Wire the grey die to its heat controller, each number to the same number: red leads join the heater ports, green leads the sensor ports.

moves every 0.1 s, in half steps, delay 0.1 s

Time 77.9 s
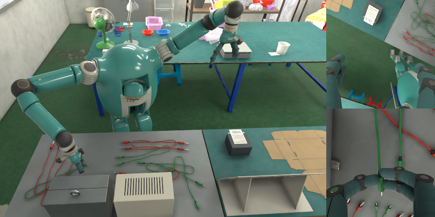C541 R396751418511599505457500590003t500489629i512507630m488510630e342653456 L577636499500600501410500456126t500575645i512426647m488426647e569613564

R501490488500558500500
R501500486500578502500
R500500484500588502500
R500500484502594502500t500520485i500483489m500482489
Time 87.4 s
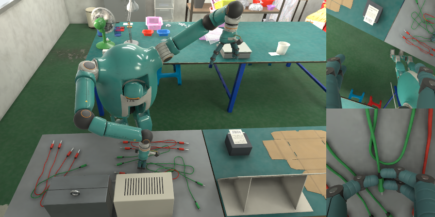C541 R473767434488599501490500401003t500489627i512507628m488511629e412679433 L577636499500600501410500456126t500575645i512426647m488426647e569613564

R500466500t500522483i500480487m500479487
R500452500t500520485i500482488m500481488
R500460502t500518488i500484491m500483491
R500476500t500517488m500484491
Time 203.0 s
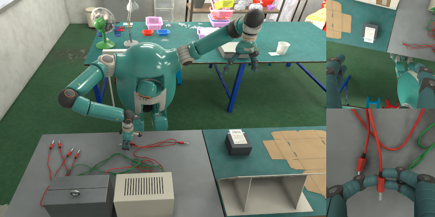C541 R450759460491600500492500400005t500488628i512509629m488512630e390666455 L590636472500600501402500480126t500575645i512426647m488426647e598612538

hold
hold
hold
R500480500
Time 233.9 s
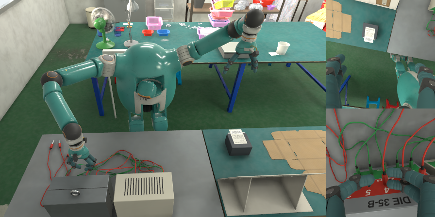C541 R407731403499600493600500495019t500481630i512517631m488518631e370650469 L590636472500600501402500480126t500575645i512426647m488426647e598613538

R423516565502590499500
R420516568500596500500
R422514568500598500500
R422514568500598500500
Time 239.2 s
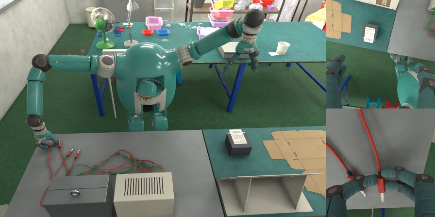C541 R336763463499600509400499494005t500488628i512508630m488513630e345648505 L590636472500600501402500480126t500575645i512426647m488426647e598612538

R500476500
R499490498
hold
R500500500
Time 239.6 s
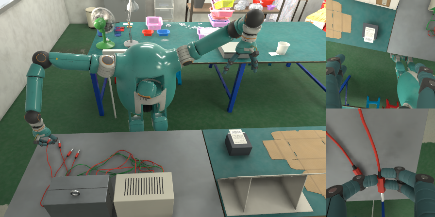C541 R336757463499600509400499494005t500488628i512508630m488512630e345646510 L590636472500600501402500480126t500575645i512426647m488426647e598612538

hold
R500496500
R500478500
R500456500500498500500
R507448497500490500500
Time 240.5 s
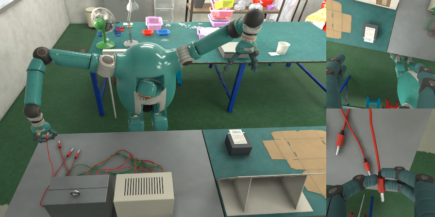C541 R341744458497600509405500467005t500488628i512508630m488512630e344643515 L590636472500600501402500480126t500575645i512426647m488426647e598612538

R568486441498402501500
R571486442500398500500
R571486442500398500500
R571486442499398498500
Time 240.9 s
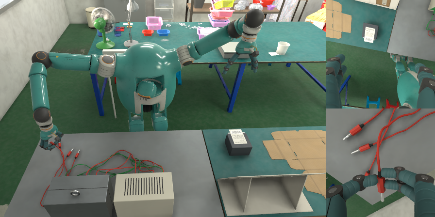C541 R356741445492600505452500412005t500488628i512508630m488512630e346645506 L590636472500600501402501480126t500575645i512426647m488426647e598612538

R570484440500398500500e519502453
R569484443498398501500e524500449
R570484440498396501500e525498450
R569488443500398500500
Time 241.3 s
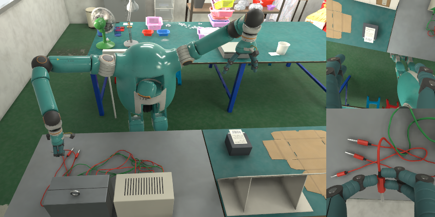C541 R371738432492600498528500404005t500488628i512508630m488512630e350646496 L590636472500600501402500480126t500575645i512426647m488426647e598612538

R568484441500398500500
R567486443500398500500
R567486443500400500500
R564490445498406501500e535506450
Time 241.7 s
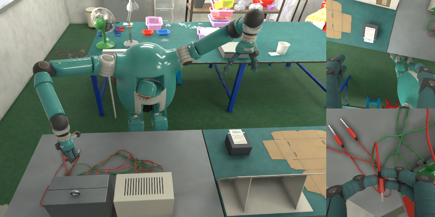C541 R386735419496600493587500450005t500488628i512508630m488512630e356647485 L590636472500600501402501480126t500575645i512426647m488426647e598612538

R554500449498418501500e537504454
R537522458500444500500e531516461
R519542468500470500500
R506544482
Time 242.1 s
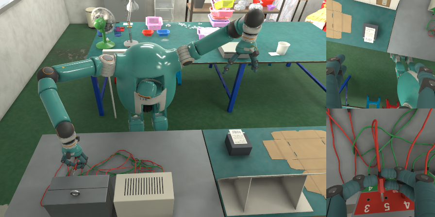C541 R396738409500600492600500500005t500488628i512508630m488512630e363649475 L590636472500600500402500480126t500575645i512426647m488426647e598612538

R502530490497498499500
hold
R500502500500500500500
hold
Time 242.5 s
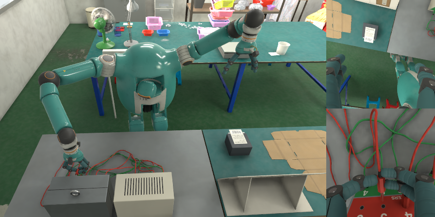C541 R397743407500600491600500503005t500488628i512508630m488512630e366653472 L590636472500600501402500480126t500575645i512426647m488426647e598612538

hold
R500500494
R501500487
R503500481
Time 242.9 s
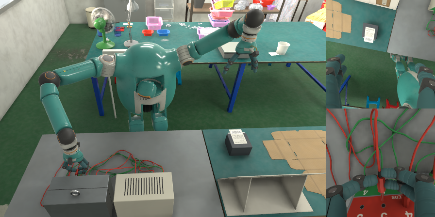C541 R397743406500600492600500503005t500488628i512508630m488512630e366653471 L590636472500600501402500480126t500575645i512426647m488426647e598612538

R503500477
R501500478500498500500
R500500480
R501500482
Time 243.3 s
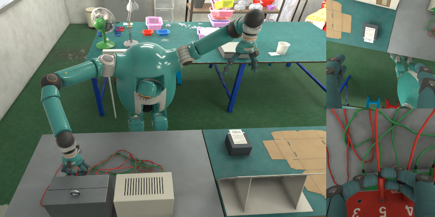C541 R397743401500600492600500503005t500488628i512508630m488512630e369655469 L590636472500600501402500480126t500575645i512426647m488426647e598612538

R502500480
R502500475
R506500467
R506500463
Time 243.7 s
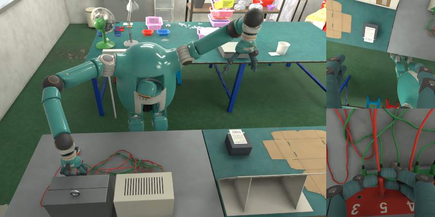C541 R397743399501600492600500504005t500487628i512507630m488512630e371656467 L590636473500600500402500480126t500575645i512426647m488426647e598612538

R506500463t500524482m500478486
R504500459
R504500464
hold
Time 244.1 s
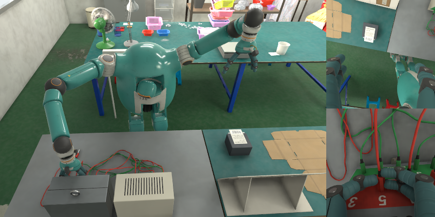C541 R397743395501600493600499504005t500488628i512508630m488512631e374658464 L590636473500600500402500480126t500575645i512426647m488426647e598612538

hold
R504500483e510492493
R502500490
R504500498
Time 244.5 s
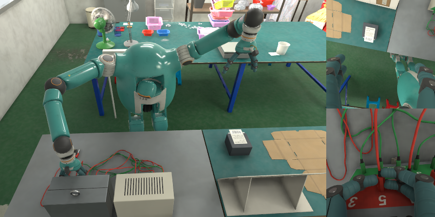C541 R397743395501600492600499504005t500488628i512508630m488512631e374658464 L590636473500600500402500480126t500575645i512426647m488426647e598612538

R503502503
R503502503
R503502503
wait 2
Rt500522484i500481487m500480487
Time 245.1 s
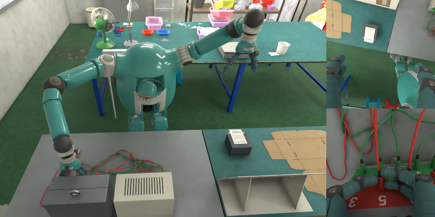C541 R397743395501600492600499503005t500487628i512507630m488512631e373656465 L590636472500600501402500480126t500575645i512426647m488426647e598612538

Rt500512492i500492494m500489493
R503500501t500499499i500505499m500501498
Rt500494501i500510500m500505499
Rt500494501i500510500m500506499
Rt500495501i500508501m500506500
Rt500498501i500503501m500506501
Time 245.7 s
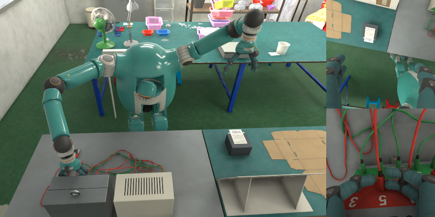C541 R397742395501600492600500503016t500482629i512516630m488514629e373657465 L590636472500600501402500480126t500575645i512426647m488426647e598612538

Rm500506501
Rt500501500m500506502
Rm500506502
R504492500
R504478500m500506503
R502462510i500499500
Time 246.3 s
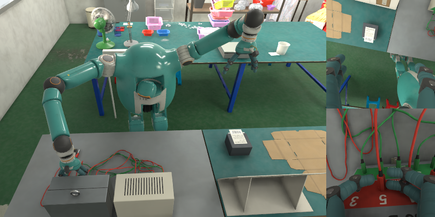C541 R397742395501600492600499503018t500481629i512518631m488516629e373656465 L590636472500600501402500480126t500575645i512426647m488426647e598612538

R498450525m500499500
R493454535500506500500m500497499
R489468540500516500500
R479488548503536501500
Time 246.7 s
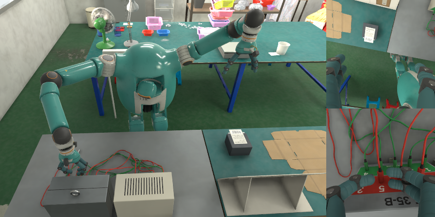C541 R397732399500600491600500502020t500482629i512517631m488520631e369651469 L590636472500600501402500480126t500575645i512426647m488426647e598612538

R465504560502562499500
R452514572500582500500m500499500e457480553
R447516579500592500500
R448516583502596499500
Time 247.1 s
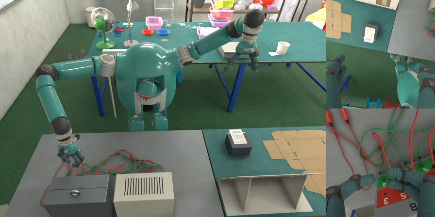C541 R390732412496600492592500460019t500482629i512517631m488518631e360647479 L590636472500600501402500480126t500575645i512426647m488426647e598612538

R446516584502598499500
R446518582502598499500
R444518582500596500500
R446518582500596500500
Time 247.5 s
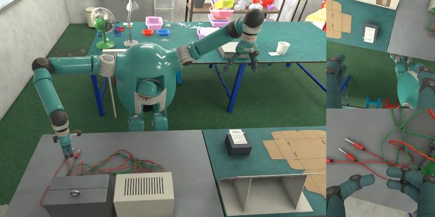C541 R378735431492600497542500409018t500482629i512517631m488517631e352645492 L590636472500600501402500480126t500575645i512426647m488426647e598613538

R446516582502598499500
R446516582502598499500
R446516584500596500500
R446516582500596500500
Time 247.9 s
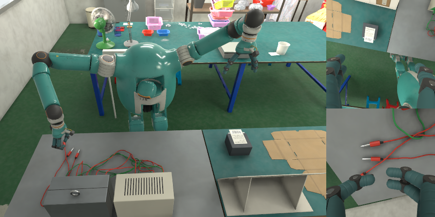C541 R366739449491600503471500404018t500482629i512517631m488517631e346644507 L590636472500600501402500480126t500575645i512426647m488426647e598613538

R447516579502594499500e488494570
R453520570502582499500
R465526552500562500500
R475530534500540500500
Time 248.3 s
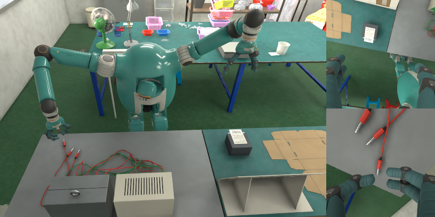C541 R356742465494600507421500439018t500482629i512517631m488517631e343643522 L590636472500600501402500480126t500575645i512426647m488426647e598613538

R489526515500518500500
R497516503
hold
R500502500
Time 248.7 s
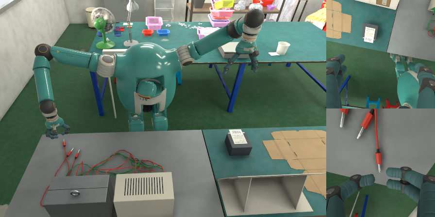C541 R352748471496600508408500461018t500482629i512517631m488517631e343643523 L590636472500600501402500480126t500575645i512426647m488426647e598613538

hold
hold
R503508497
R506520493
R508540488
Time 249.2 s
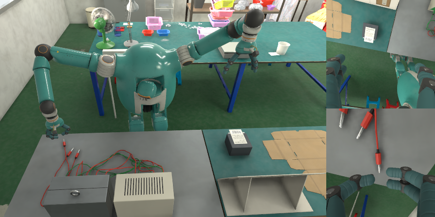C541 R352748471496600508408500460018t500482629i512517631m488517631e343643522 L590636472500600501402500480126t500575645i512426647m488426647e598613538

R512556482
R513558484500502500500
R508550488
R504540494
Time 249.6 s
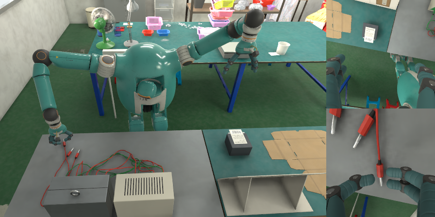C541 R354758468496600509408500460018t500482629i512517631m488517631e345646511 L590636472500600501402500480126t500575645i512426647m488426647e598613538

R501532497
R500520500
R500510500
R500504500
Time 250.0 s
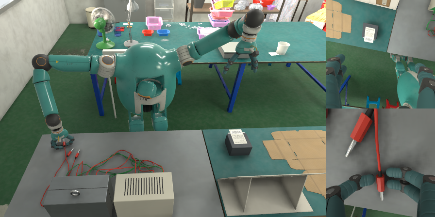C541 R355766467496600509408500461018t500482629i512517630m488517631e346648505 L590636472500600501402500480126t500575645i512426647m488426647e598613538

hold
Ri500501501
hold
Rt500504500i500497501m500496500
Ri500496501m500495500
Rt500504500m500495500
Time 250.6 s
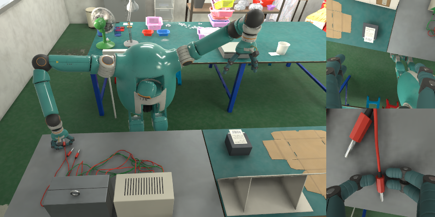C541 R355766467496600508408500461017t500482629i512517630m488517631e346648505 L590636472500600501402500480126t500575645i512426647m488426647e598613538

Rt500501500i500496501m500495500
Rt500498500i500496501m500500499
Ri500496501m500501499
Ri500496501
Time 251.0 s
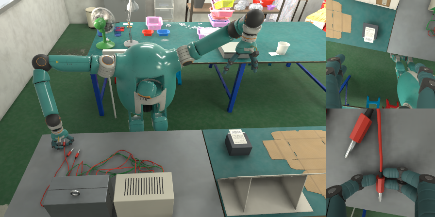C541 R355766467496600508408500461011t500484629i512511630m488514631e346648505 L590636472500600501402500480126t500575645i512426647m488426647e598613538

Ri500496501
Ri500496501
Rt500506498i500498499m500496499
Rt500516491i500491494m500488494
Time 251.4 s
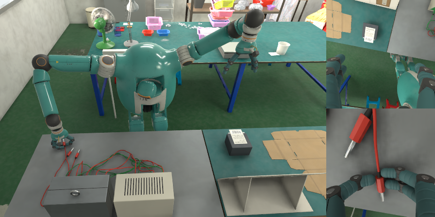C541 R355766467496600508408500461011t500483629i512508630m488514630e346648505 L590636472500600501402500480126t500575645i512426647m488426647e598613538

Rt500523484i500484489m500482489
Rt500524482i500481487m500479487
R501494502
R501484502i500480487
